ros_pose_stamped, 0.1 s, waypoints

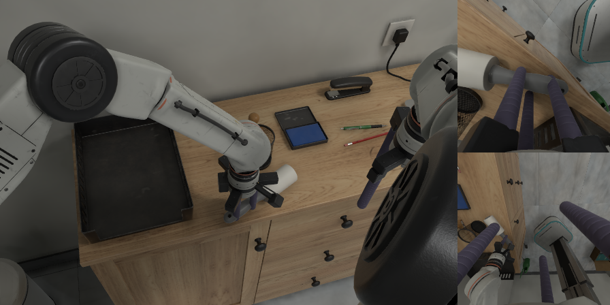R 659 -267 283, 0 0 -100, 0 -100 0, 116. L 633 9 20, 0 0 -100, -99 -11 0, 42. Camera 169 -197 884, 54 29 -79, 48 -87 2
right_pose: {position: {x: 0.6594, y: -0.2674, z: 0.2832}, orientation: {x: -1.000, y: 0.000, z: 0.001, w: 0.000}}
right_gripper: {position: 0.1160}
left_pose: {position: {x: 0.6330, y: 0.0087, z: 0.0201}, orientation: {x: -0.745, y: 0.667, z: 0.001, w: 0.001}}
left_gripper: {position: 0.0418}

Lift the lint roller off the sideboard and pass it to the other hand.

right_pose: {position: {x: 0.6780, y: -0.2330, z: 0.2843}, orientation: {x: -0.993, y: 0.046, z: 0.009, w: 0.112}}
left_pose: {position: {x: 0.6409, y: 0.0083, z: 0.0704}, orientation: {x: -0.727, y: 0.676, z: -0.118, w: 0.024}}
left_gripper: {position: 0.0328}
